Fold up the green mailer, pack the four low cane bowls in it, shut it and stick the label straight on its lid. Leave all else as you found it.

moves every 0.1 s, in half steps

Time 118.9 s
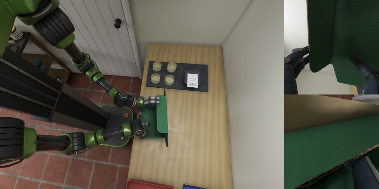C569 R487764286524587543498457590000t500498639i512505642m488504643e392689255 L507706315599491494509600501086t500550645i512447646m488447646e388687377

R496488501 L467446560517496534500i500503500
R498476500 L481474570527508530500
R498468498t500491503 L494498580533520527500m500502500
R500460498502498498500t500495502 L499504581534524525500
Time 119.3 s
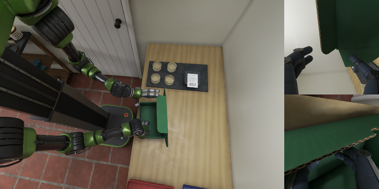C569 R487761286524587543498456590013t500484645i512514646m488514646e391689255 L504702327599510490492598516084t500551645i512450646m488450646e381685379

R494436485501484494500t500499500 L499508581534526525500
R491410469502466490500 L496508580534524525500
R489392455502454486500 L498508579536524525500
R494388448503448483500 L498512577536524525500
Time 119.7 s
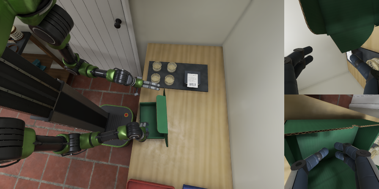C569 R486746281520585548479456587013t500484645i512514646m488515646e386689254 L504704340594527479482591537084t500551645i512450646m488450646e374684374

R518396445503446481500 L501526569537526527500
R547406440503446481500 L499544559537526527500
R569414437501446482500 L500558551537526527500
R577418435501448482500 L499564547535524527500
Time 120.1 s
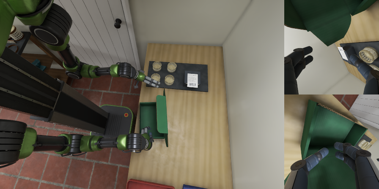C569 R493730271513583555449458575013t500484645i512514646m488515646e389689254 L504711350585545473477578558084t500551645i512450646m488450646e376685367

R577420435501448482500 L501562546535524527500
R577418435501448482500 L499562547535524527500
R577418435501446482500 L497562547537524527500
R575416436501446482500 L497562545536524525500
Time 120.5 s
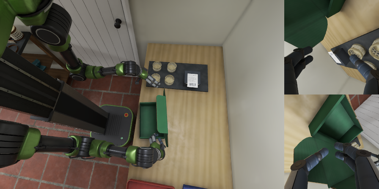C569 R506717261504581558425464555013t500484645i512514646m488515646e405687251 L504722358573563473476561576084t500551645i512450646m488450646e381687364

R572418432501446484500 L499562545536524525500
R570418428503448483500 L503560544537526527500
R563422421503448483500 L521546545537526527500
R554428417503450481500 L541530544535524527500
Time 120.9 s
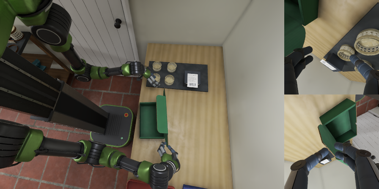C569 R517704249493580559409471529013t500484645i512514646m488515646e423681244 L506732365559578477481540590084t500551645i512450646m488450646e388688363

R535448438502464486500 L557518544534524525500
R517472465 L563514543534524525500
R502490490 L565512542537524527500
L566510544537524527500
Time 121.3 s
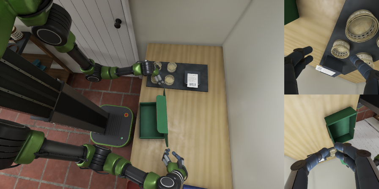C569 R520699242490580559405475518013t500484645i512514646m488515646e431677239 L516735372544589487490519598084t500551645i512450646m488450646e405689363

L565510542536524525500
L563512541534524523500
L545508527525518516500
hold
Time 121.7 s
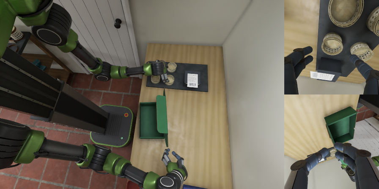C569 R520699242490580559405475518013t500484645i512514646m488515646e431677239 L525737378532595498501502600084t500551645i512450646m488450646e421688363

hold
hold
hold
hold
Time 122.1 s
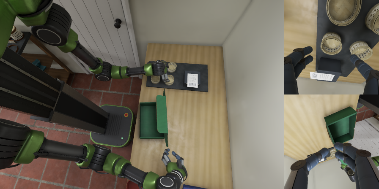C569 R520699242490580559405475518013t500484645i512514646m488515646e431677239 L526737379531595500502500600084t500551645i512450646m488450646e422687363

hold
hold
L498500502
R498498502
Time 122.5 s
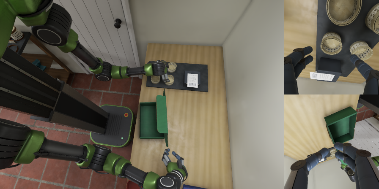C569 R520699242490580559405475518013t500484645i512514646m488515646e431677239 L526737379531595500502500600084t500551645i512450646m488450646e422687363

hold
hold
hold
L506522499t500504500i500497500m500497500
L516546499t500507500i500494500m500494500
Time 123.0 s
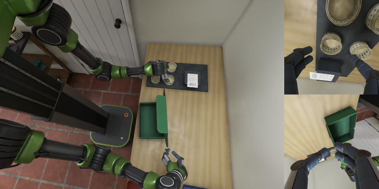C569 R520699243490580559405475518013t500484645i512514646m488515646e431677239 L526737379531595499502500600084t500551645i512450646m488450646e422687363

L524564498m500494500
L528568498
L524566498
L520560499
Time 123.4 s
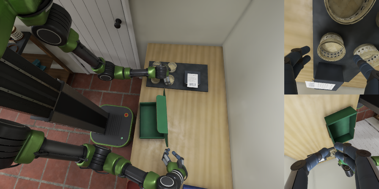C569 R520699243490580559405475518013t500484645i512514646m488515646e431677239 L531749378531595500502500600096t500557645i512444646m488444646e427686363

L514554500
L510548500
L506534499
L502518500
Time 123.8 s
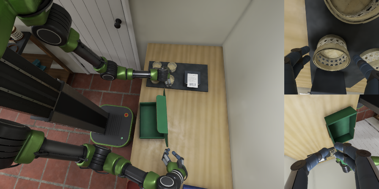C569 R520699243490580559405475518013t500484645i512514646m488515646e431677239 L533758378531595500502500600096t500557645i512444646m488444646e431685363

hold
hold
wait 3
L498496500
hold
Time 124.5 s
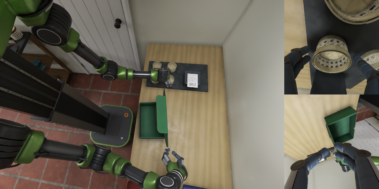C569 R520699243490580559405475518013t500484645i512514646m488515646e431677239 L533758378531595500502500600096t500557645i512444646m488444646e431685363

hold
hold
Lt500495500i500506500m500505500
hold
Lt500495500i500506500m500506500
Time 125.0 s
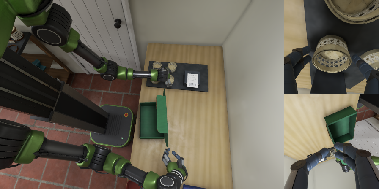C569 R520699243490580559405475518013t500484645i512514646m488515646e431677239 L533758378531595500502500600089t500554645i512448646m488447646e431685363

Lt500495500i500506500m500506500
Lt500495500i500506500m500506500
Lt500495500i500506500m500505500
Lt500495500i500506500m500505500
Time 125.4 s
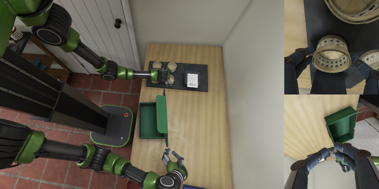C569 R520699243490580559405475518013t500484645i512514646m488515646e431677239 L533758378531595500502500600077t500548645i512455646m488454646e431685363

Lt500495500i500506500m500505500
Lt500495500i500505500m500505500
Lt500499500i500500501m500505500
Lm500505500
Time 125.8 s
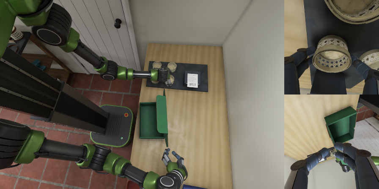C569 R520699243490580559405475518013t500484645i512514646m488515646e431677239 L533758378531595499502500600070t500545645i512457647m488459646e431685363

Lt500498500i500502500m500501500
Lt500493500i500506500m500504500
Lt500488499i500509499m500507499
L498492500t500487499i500509499m500508499
L496462501i500510499m500509499
L492424501t500488499
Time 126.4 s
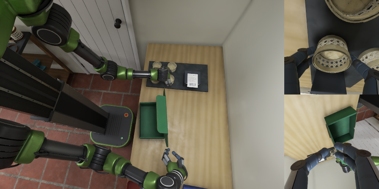C569 R520699243490580559405475518013t500484645i512514646m488515646e431677239 L533755378531595500502500600068t500544645i512458647m488460646e431685363

L486390500498500498500
L477378497
L451398481495500497500
L421430464495500495500
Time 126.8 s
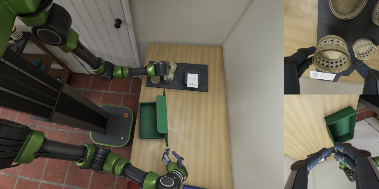C569 R520699243490580559405475518013t500484645i512514646m488515646e431677239 L529737377533595498502501600068t500544645i512458647m488460646e425687363

L395460448495500495500
L383474439495498495500
L380480434495498495500
L386486429
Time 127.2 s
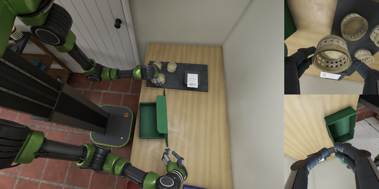C569 R520699243490580559405475518013t500484645i512514646m488515646e431677239 L510732367536593496501504600068t500544645i512458647m488460646e407689363

L403492412495500495500
L424500392
L438504378495500495500
L448506373495500495500
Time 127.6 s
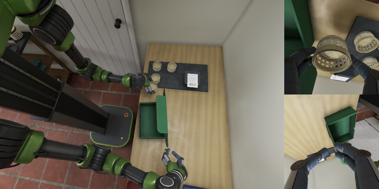C569 R520699243490580559405475518013t500484645i512514646m488515646e431677239 L497732349539592494501506600068t500544645i512458647m488460646e395689366

L461506370495500495500
L475506368493500495500
L495504365
L509504363493500497500
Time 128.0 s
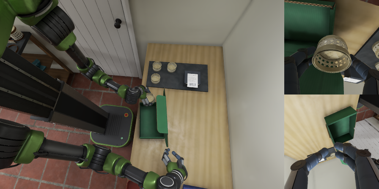C569 R520699243490580559405475518013t500484645i512514646m488515646e431677239 L493733328542591492501508600068t500544645i512458647m488460646e399689366

L519504361495502495500
L521504361495502495500
L521502363495500495500
L521502363493500495500
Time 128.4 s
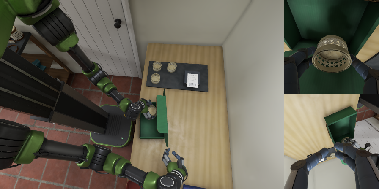C569 R520699242490580559405475518013t500484645i512514646m488515646e431677239 L497734305544589490501510599068t500544645i512458647m488460646e410689356

L521502363493500495500
L518502372
L514498409495500497500
L507498452
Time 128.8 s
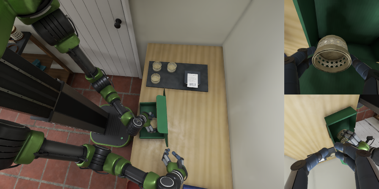C569 R520699242490580559405475518013t500484645i512514646m488515646e431677239 L500734285546588488501512599068t500544645i512458647m488460646e419685342

L500498486
hold
hold
hold
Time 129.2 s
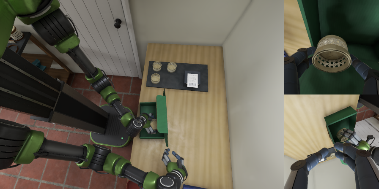C569 R520699242490580559405475518013t500484645i512514646m488515646e431677239 L500734284547588488502513599068t500544645i512458647m488460646e420685341

hold
hold
L501500504
hold
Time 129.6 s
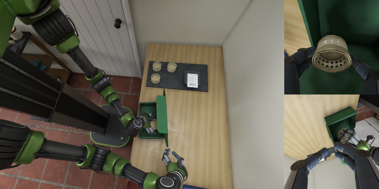C569 R520699242490580559405475518013t500484645i512514646m488515646e431677239 L500734284547588488502513599068t500544645i512458647m488460646e420685341

hold
hold
hold
L514528500507500507500
L528558500513500516500
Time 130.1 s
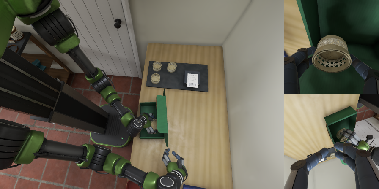C569 R520699242490580559405475518013t500484645i512514646m488515646e431677239 L500735284546588488502513599068t500544645i512458647m488460646e420685341

L530584499518500522500
L520594499518502524500
L510592500515500520500
L506582501510500515500
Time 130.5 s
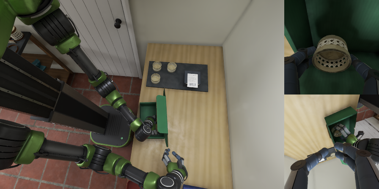C569 R521699242490580559405475518013t500484645i512514646m488515646e431677239 L505750284535594497501502600068t500544645i512458647m488460646e429680332

L507566503506500509500
L509550503
L507530503
hold
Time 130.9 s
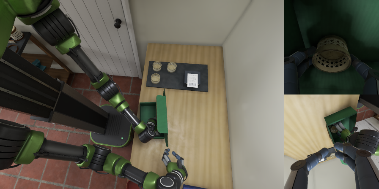C569 R520699242490580559405475518013t500484645i512514646m488515646e431677239 L506760284531595500501500600068t500544645i512458647m488460646e435676327

L500504502
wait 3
Lt500494500i500505500m500505500
Lt500499500i500500501m500500501
Lt500502500i500498500m500498500
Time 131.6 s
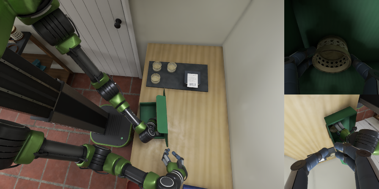C569 R520699242490580559405475518013t500484645i512514646m488515646e431677239 L506761284531595500501500600070t500544645i512457647m488459647e435676326

Lt500503500i500498500m500497500
Lt500504500i500497500m500497500
Lt500506500i500494500m500493500
Lt500504500i500495500
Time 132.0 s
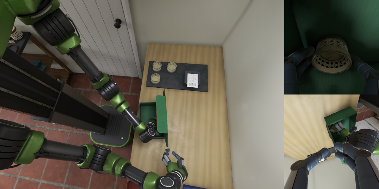C569 R520699242490580559405475518013t500484645i512514646m488515646e431677239 L506761284531595500501500600080t500550645i512452647m488454647e435676326

hold
hold
hold
L498482502500500498500
L494450503499500496500
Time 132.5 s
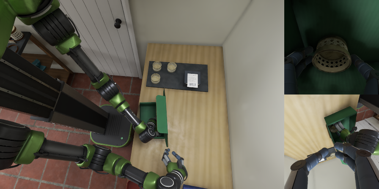C569 R520699242490580559405475518013t500484645i512514646m488515646e431677239 L506760284531595500501500600083t500551645i512451647m488451647e435676327

L485426504496500490500
L469414509492500487500
L454416515487500482500
L442418519482500478500
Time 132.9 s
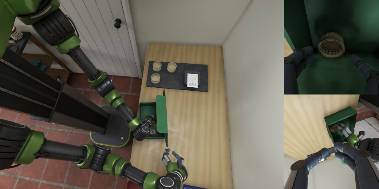C569 R520699242490580559405475518013t500484645i512514646m488515646e431677239 L502746285538592495501505600083t500551645i512451647m488451647e427682335

L444432541483500480500
L460452579490500489500
L476472615498500498500
L485484636
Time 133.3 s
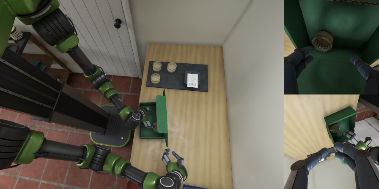C569 R520699242490580559405475518013t500484645i512514646m488515646e431677239 L496738298543590490502510599083t500551645i512451647m488451647e415687349

L488488642503500504500
L488488642505500503500
L486488640505500503500
L486488640505500503500
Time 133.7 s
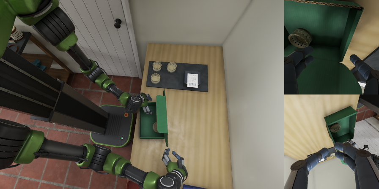C569 R520699242490580559405475518013t500484645i512514646m488515646e431677239 L494737321541591491502509600083t500551645i512451647m488451647e405689361

L491488639505498503500
L504488639505498503500
L514488640505498503500
L520490639505500503500
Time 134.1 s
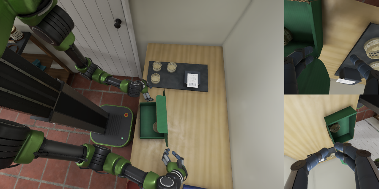C569 R520699242490580559405475518013t500484645i512514646m488515646e431677239 L495735344539592493501507600083t500551645i512451647m488451647e396689367

L522490638505500503500
L524490638505500503500
L524490638505500503500
L524490640505498503500
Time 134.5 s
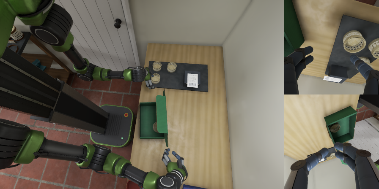C569 R520699242490580559405475518013t500484645i512514646m488515646e431677239 L499733367536593494502506600083t500551645i512451647m488451647e393689365

L528490637505498503500
L531490635505498503500
L548496624505500503500
L575504606505500503500
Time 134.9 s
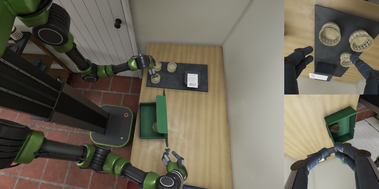C569 R520699243490580559405475518013t500484645i512514646m488515646e431677239 L506732389534594496501504600083t500551645i512451647m488451647e399689363

L597514590505500503500
L612518580505500503500
L613518577505500503500
L615516577505500503500
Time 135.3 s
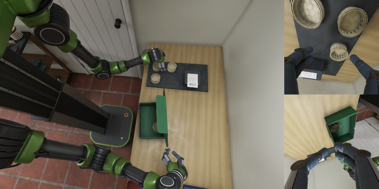C569 R521699243490580559405475518013t500484645i512514646m488515646e431677239 L524736402532595498501502600083t500551645i512451647m488451647e419688367

L593512564
L557506540
L523502517502498500500
hold
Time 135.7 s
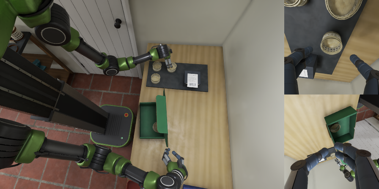C569 R521699243490580559405475518013t500484645i512514646m488515646e431677239 L534737409531595499501501600083t500551645i512451647m488451647e432684371

hold
hold
hold
hold
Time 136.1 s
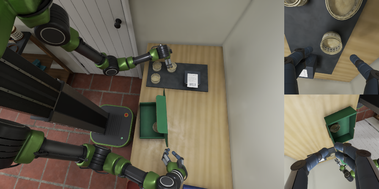C569 R520699243490580559405475518013t500484645i512514646m488515646e431677239 L534737409531595500500500600083t500551645i512451647m488451647e432684371

L500498498
hold
hold
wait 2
L506522499t500507500i500493500m500493500
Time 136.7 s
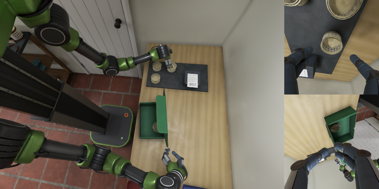C569 R520699243490580559405475518013t500484645i512514646m488515646e431677239 L534737409531595500500500600083t500551645i512451647m488451647e432684371

L514546498
L522566499
L524570498
L520566499
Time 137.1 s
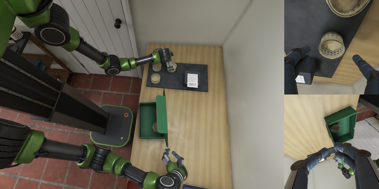C569 R520699243490580559405475518013t500484645i512514646m488515646e431677239 L537746408531595500500500600096t500557645i512444647m488445647e436683371

L518560497
L512556498
L512548498
L506534499
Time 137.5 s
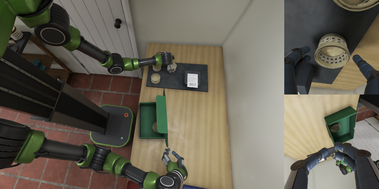C569 R520699243490580559405475518013t500484645i512514646m488515646e431677239 L540756408531595499500500600096t500557645i512444647m488444647e441681372

hold
hold
hold
hold
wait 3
